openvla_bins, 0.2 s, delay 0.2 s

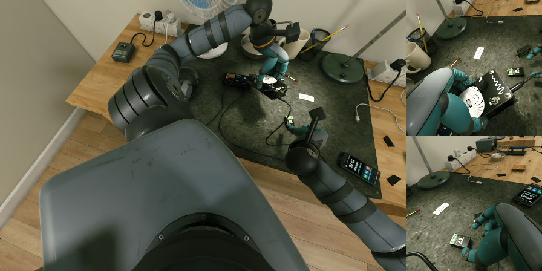R 330 -31 474, 3 -41 91, 100 4 -2, 25, tips 15 20 125, 15 75 126, 7 44 75, -10 40 66, -22 39 59. L 226 -182 477, 0 66 75, -92 30 -26, 41, tips 15 -14 124, 21 -74 125, 4 -66 124, -12 -70 121, -27 -81 109. Camera 483, 0 -36 -93

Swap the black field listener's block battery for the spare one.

128 127 139 128 128 128 47 128 130 128 128 126 128 128 128 128 128 128 128 128 128 128 128 128 128 128 128 128 69 128 128 128 128 128 128 128 128 128 128 128 128 128 128 128
